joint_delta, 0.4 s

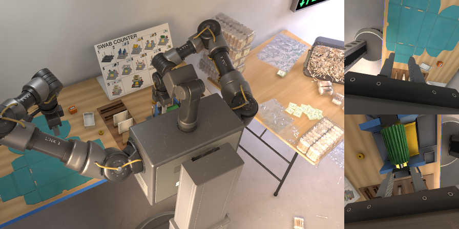R joints 102 17 -114 116 -67 1 96, 448 -133 137, 0 -1 -100, -100 0 0, 39. L joints 138 53 -126 127 -78 25 66, 410 370 311, 0 0 -100, 100 -3 0, 32. Torso joints 744. Base. Camera -603 486 1557, 54 -35 -77, -49 -87 5

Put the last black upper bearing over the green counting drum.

R492505498492506499482461 L500499500500500500500500 B500500500
